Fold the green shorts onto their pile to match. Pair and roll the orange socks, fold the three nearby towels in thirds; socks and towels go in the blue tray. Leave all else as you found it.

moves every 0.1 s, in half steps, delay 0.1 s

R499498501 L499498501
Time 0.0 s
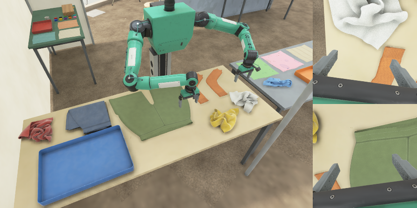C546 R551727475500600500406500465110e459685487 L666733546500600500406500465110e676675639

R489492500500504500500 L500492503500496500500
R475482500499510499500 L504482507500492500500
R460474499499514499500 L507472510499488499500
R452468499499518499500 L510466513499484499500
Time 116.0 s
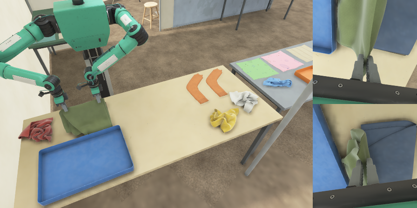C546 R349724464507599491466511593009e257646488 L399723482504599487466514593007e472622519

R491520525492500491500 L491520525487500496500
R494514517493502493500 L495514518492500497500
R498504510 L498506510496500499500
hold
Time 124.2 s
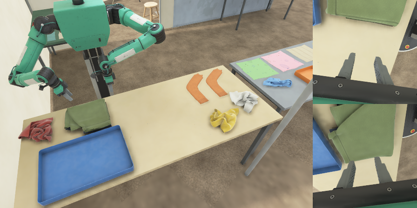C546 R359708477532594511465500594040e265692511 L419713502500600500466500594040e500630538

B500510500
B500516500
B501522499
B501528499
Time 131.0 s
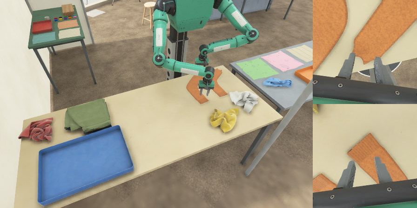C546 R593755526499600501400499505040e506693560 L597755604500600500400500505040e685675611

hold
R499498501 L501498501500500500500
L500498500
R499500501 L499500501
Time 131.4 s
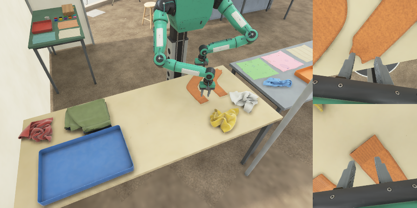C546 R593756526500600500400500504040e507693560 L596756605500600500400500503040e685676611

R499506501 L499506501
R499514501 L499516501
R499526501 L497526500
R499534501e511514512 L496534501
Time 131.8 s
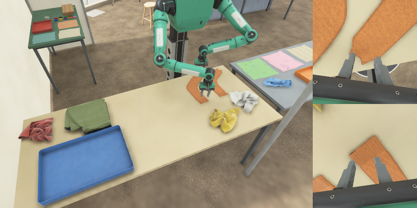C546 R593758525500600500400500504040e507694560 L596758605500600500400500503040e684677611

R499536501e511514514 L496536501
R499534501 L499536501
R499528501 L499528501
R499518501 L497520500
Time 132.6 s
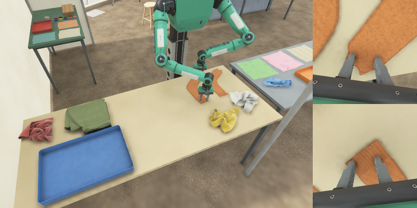C546 R593767525500600500400500504040e509696563 L595768604500600500400500503040e682681613

R499504501500500500490 L499504501500500500490
hold
hold
R497504503500500500491 L501504501500500500492
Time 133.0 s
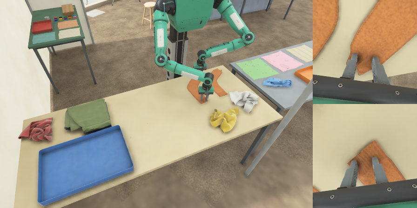C546 R593767525500600500400500504031e509696563 L595768604500600500400500503030e682681613

hold
R497504503500500500503
hold
R497504503501500501490 L500504503500500500490
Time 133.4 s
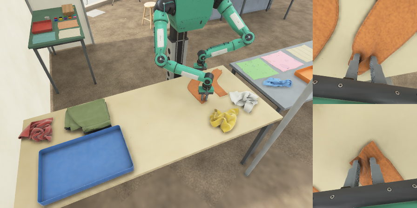C546 R593767525501600499400501504025e509696563 L595768604500600499400500503022e682681613

R497504503501500501490 L500504503500500500490
L500504503500500500503
hold
R499504501500500500493 L500504503501500499492
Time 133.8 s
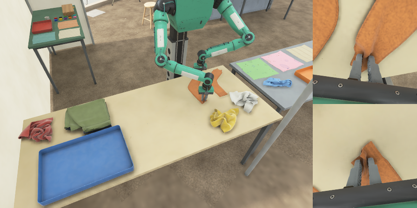C546 R593767525500600500400500504015e509696563 L595768604500600499400500503016e682682613

R499504501500500500493 L501504501501500499492
R497504503500500500495
L501504501500500500495
hold
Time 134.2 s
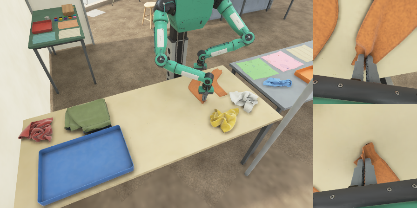C546 R593767525500600499400500503004e509696563 L595768604500600500400500503003e682681613

hold
hold
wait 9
R499492501 L501490501
R500476503 L504474501
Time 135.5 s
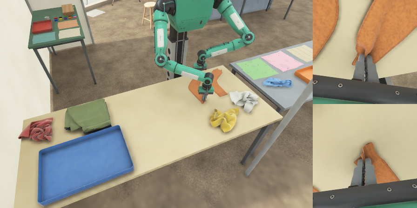C546 R593767525500600500400500503004e509696563 L595767604500600500400500503003e682681613

R503454503 L506454503e514474492
R504436504 L507440504e517466489
R507432504 L508434503e520464489
R508436506 L510436504e521468493
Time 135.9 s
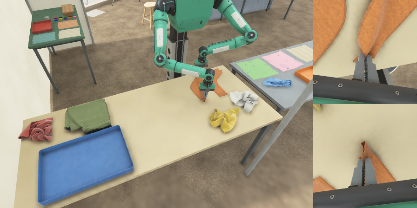C546 R594755526500600500400500503004e507693560 L597755605500600500400500503003e686675611

R511448509 L514448509e521472499
R514460514 L518460513
R521466524500502500500 L526468525500502500500
R528466532500504500500 L535468533
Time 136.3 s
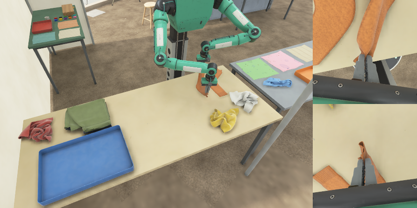C546 R598745529500600500400500504004e508691558 L602745608500600499400500504003e691670612

R533468540500504500500 L540470542500504500500
R536470546500504500500e534508509 L546472548
R536474549500504500500 L547474549500504500500
R534476550500504500500 L546476548500506500500e546468542
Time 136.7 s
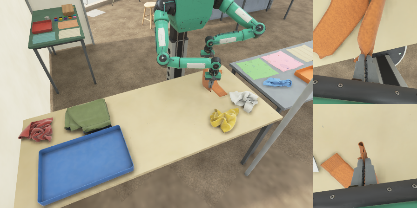C546 R605740538500600500400500507004e514692559 L611740616500600499400500506003e701665621

R530478546500504500500 L540480545501506499500e539470538
R526484539500504500500 L535484539501504499500e533476537
R518488527500504500500 L525488529
R511492520 L515492519500502500500
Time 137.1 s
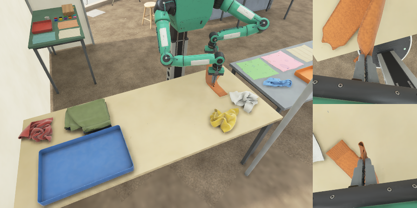C546 R612736546500600500401500510004e520693561 L620736625500600500400500509003e709660629

R504496510 L505496509
L499498504
hold
hold
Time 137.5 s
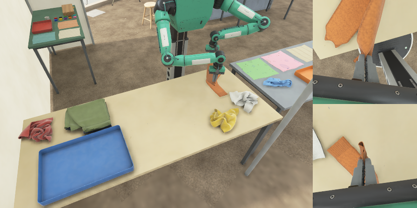C546 R612736547500600500401500510004e521693561 L620736625500600500400500510003e710660630

hold
hold
R497498500
L497500500
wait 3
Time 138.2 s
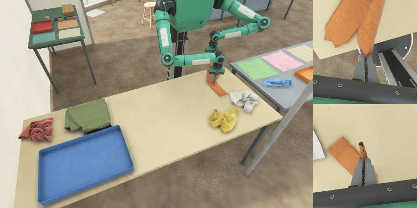C546 R612736547500600500401500510004e521693561 L620736625500600500400500510003e710660630

R499514501 L500514503
R501528501 L504528501
R507536502 L508536500
R511534500 L510534499
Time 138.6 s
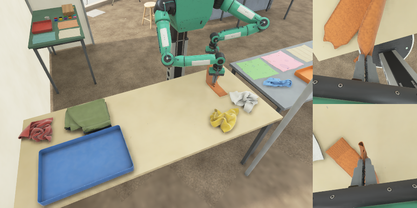C546 R613742546500600500401500510004e521694562 L622742625500600500400500510003e710662632

R517532500 L516532499
R521528499 L521528499e511494517
R527526499 L525528500e514492520
R530526499 L528526501e515488522
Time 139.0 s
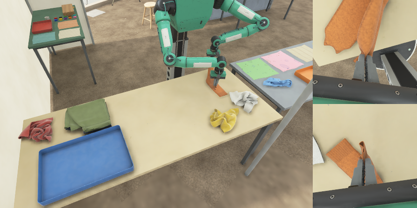C546 R619749546500600500401500510004e526695563 L627749625500600500400500510003e712662636

R527526499 L530526499
R527526499 L528526498
R524530499 L524530499
R524534499e535504516 L524534499
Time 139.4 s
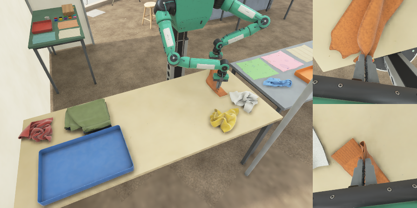C546 R625755545500600500401500510004e533695565 L633755624500600500400500510003e715660641

R526538498e538506519 L526538498
R527538499 L527540499
R524536499 L524536499
R521532499 L521532499
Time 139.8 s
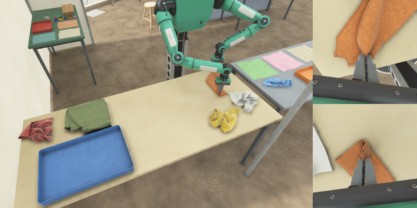C546 R631764545500600500401500510004e541695569 L639764623500600500400500510003e716661644

R513522499 L514524500
R508514500500500500510 L508516500500500500510
R504506501500500500504 L506506500500500500504
R504502501500500500507
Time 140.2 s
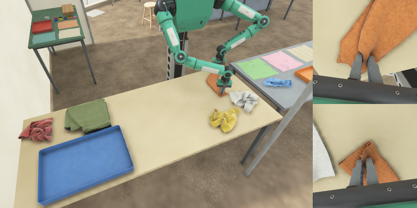C546 R633767544500600500400500510006e545695570 L642767623500600500400500510005e716662645

R503500500 L504500501500500500510
R506500500500500500516 L508500500500500500522
R508500500 L510500499
R511500500499500499510 L508500500499500499510
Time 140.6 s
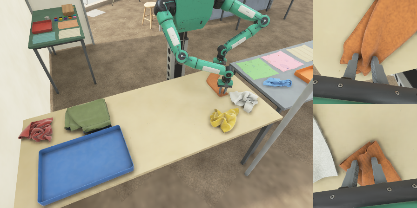C546 R635767544499600500401499510037e547694571 L644767623500600500400500510036e717661647

R511500500 L508500500
R508498500500500500505 L508500500500500500505
L507500499
R503496500 L504498501
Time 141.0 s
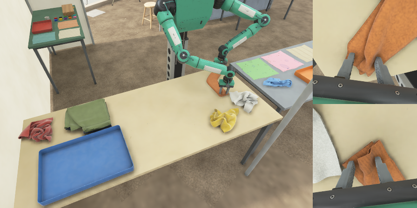C546 R637767544499600500401499510043e550693571 L645767623499600500401499510042e717660648

R501486501 L501488501
R499470501 L499476501
R499454501 L497462500
R497444500e493492490 L497454500
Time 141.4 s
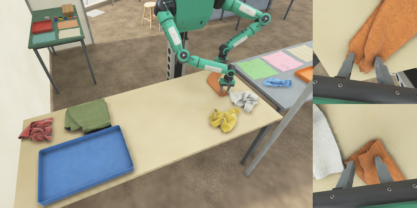C546 R638761544499600500400499510043e549692569 L646763623500600500400500510042e719657649

R497450500 L496458501
R497464503 L499468501
R499480501 L499484501
hold
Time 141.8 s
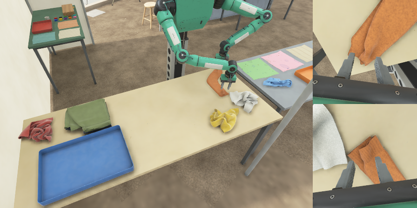C546 R638753544500600500400500510043e547691568 L646756623500600500400500510042e720654651

hold
hold
R493492501497498500500 L497498503500494500500
R489486500493494498500 L497500503500486500500
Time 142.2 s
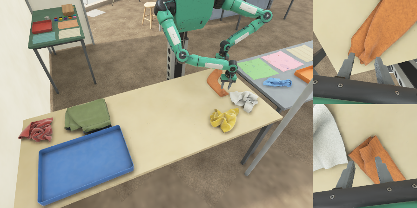C546 R637753544499600499400500509043e547691568 L646756623500600500400500508042e720654651

R487484498490492498500 L497500503500480500500
R486482497489490500500 L497502503501478499500
R486478494487490501500 L497502503501474499500
R483476494486488500504 L496502501500470500500
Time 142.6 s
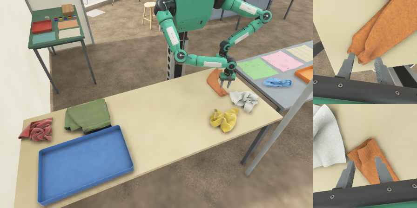C546 R635749543500600490400500503043e543690565 L646757623500600500400500492042e720656653

R483474497486486500500 L496502501499468499500
R482472495483486500500 L496502504499468499505
R482472495482486498500 L496502504500466500500
R480470494482484498500e475484477 L496502504500464500500e500508508
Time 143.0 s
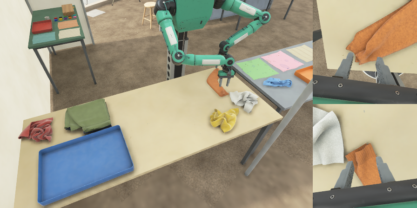C546 R631744542502598478400500492047e537689562 L645757624500600500406500467047e720659656

R482470495483484497500e475474468 L497502503500464500500
R482472493483484497509e477474470 L497504503500464500500
R483472494483486497500e476484478 L496504504500464500500
R483472497483486497500 L496502504499466499500
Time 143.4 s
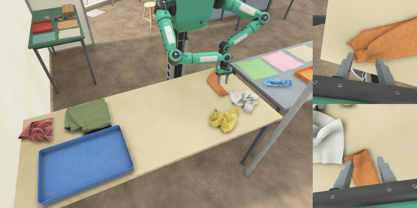C546 R628738540507594466402500480056e531685556 L645759624500600500418500443047e720661658

R485472495486486497500 L496502504500468500500
R485474495487486496500 L497502503500470500505
R485476495487488496500 L497502503500472500500
R487478498489490497500e483478483 L496502501500476500500
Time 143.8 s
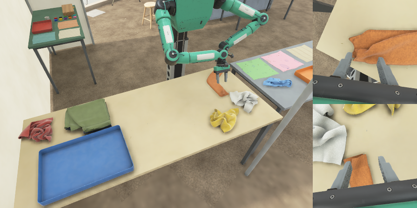C546 R625732539514589456405500469056e525682553 L644759625500600500435500424052e719663661

R490482498489492497500e489472480 L497502503500480500500
R493486498492494497500e490476484 L499500501499484499500
R494492500e495488491
R496496501500498500500 L496498501500498500500
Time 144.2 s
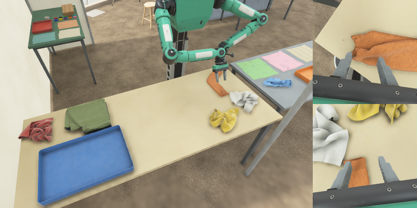C546 R624730539517587453406500466056e523678549 L644760625500600499443500418052e719664662

hold
L499498501
hold
R499498501500498497500
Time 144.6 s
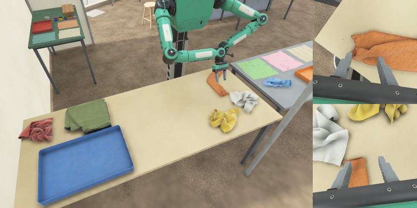C546 R624730539517587453406500465056e522678549 L644760625500600500443500418052e719664662

R500502500502494493500
R500504497503490489500e476512504
R501504496505484485500e462518506
R502502493503478480500e449520508
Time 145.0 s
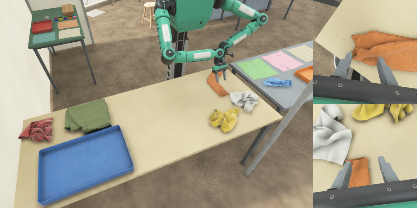C546 R625731538529586457410509457056e517680550 L644760625500600500443500418052e719664662

R502496490500472475500e438522510
R499490490498468469500e425524514
R493478487492468463500e418522518
R486466486487466460500e409520524
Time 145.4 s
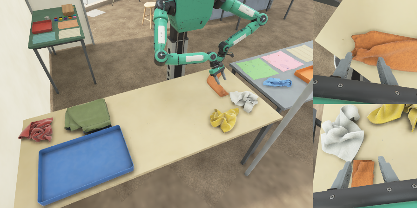C546 R624728535558573464427526437056e502684553 L644760625500600500443500418052e719664662

R478454485481466460500e406516527
R468444487474468458500e405512531
R461436488468470458500e406506532
R453430492465472461500e410500534
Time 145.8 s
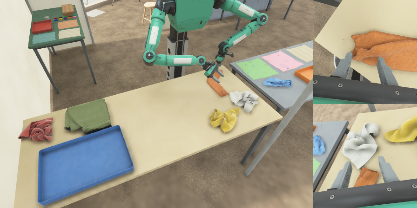C546 R617715532583546469453528416056e481687560 L644760625500600500443500418052e719664662

R448428498462474464500e416496534
R445428503462478467500e423492532
R446432507465482472500e434490530
R450440512468486475500
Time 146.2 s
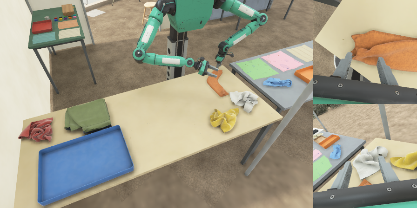C546 R606701533595518474472511405056e464685567 L644760625500600500443500418052e719664662

R459450512472488480500
R469462511478492485500
R479474507486494491500
R490488507494496494500
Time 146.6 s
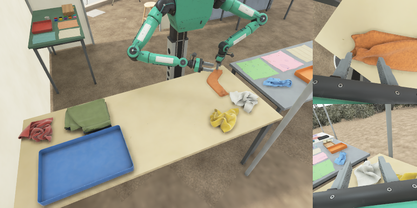C546 R600694535597506478478500403056e457683571 L644760625500600500443500418052e719664662

hold
hold
hold
hold
L499508501
